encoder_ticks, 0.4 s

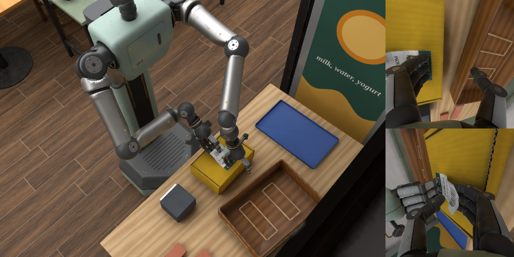R joints 49 19 -109 106 67 -82 -140, 519 1 116, 77 3 -64, -64 -2 -77, 21, tips 0 -18 145, 23 17 146, 0 20 146, -23 16 146. L joints 91 2 -120 68 -57 -5 -19, 650 12 117, 29 1 -96, 96 4 29, 85, tips 0 52 145, 23 -51 147, 0 -50 147, -23 -50 147. Torso joints 795. Base. Camera 1070 -594 1646, -40 34 -85, 71 70 -5
2609,2265,807,3256,2806,1118,457,21,0,-18,145,23,17,146,0,20,146,-23,16,146,3081,2072,686,2823,1402,1993,1833,85,0,52,145,23,-51,147,0,-50,147,-23,-50,147,795,0,0,2048

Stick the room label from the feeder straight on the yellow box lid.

2665,2245,726,3270,2857,1078,483,21,0,-19,145,23,17,146,0,20,145,-23,17,146,3077,2074,682,2828,1411,1980,1837,86,0,53,145,23,-50,146,0,-52,147,-23,-52,147,795,0,0,2048
